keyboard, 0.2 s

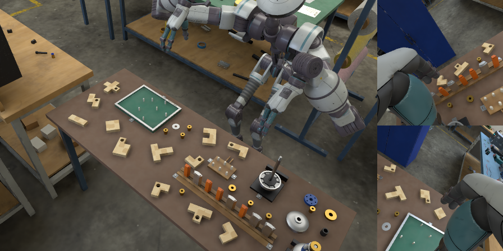R -8 812 1284, 0 100 0, -64 0 -77, 119, tips 21 -14 152, 30 130 154, 6 130 155. L 385 872 852, 0 100 0, 64 0 77, 119, tips 22 14 152, 30 -130 154, 6 -130 154. Base. Camera 1243, 4 73 68, 100 -6 0

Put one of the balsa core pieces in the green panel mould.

B 13 -9 0.0
